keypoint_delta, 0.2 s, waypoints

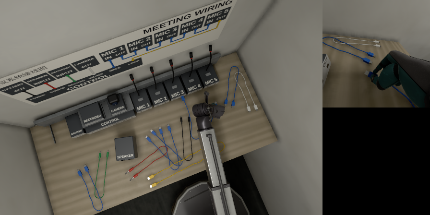R 322 1354 256, 6 94 33, 97 3 -24, 0, tips 17 38 120, 17 57 121, 7 32 71, -8 28 67, -17 29 61. Base. Camera 1404, 0 98 18, 100 0 0

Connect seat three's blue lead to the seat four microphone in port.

R471488497485500498486501505t505525487i504479491m500500500r500500498l501500502 B500500500
